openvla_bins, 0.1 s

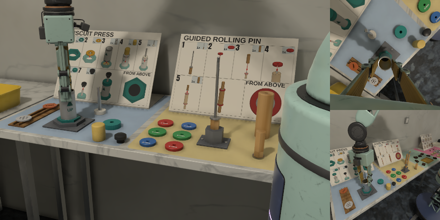R -319 -60 1093, -1 94 33, 23 33 -92, 51. Base. Camera 419, 0 -94 -33

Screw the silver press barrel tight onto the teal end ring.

128 128 128 128 158 138 60 128 128 128
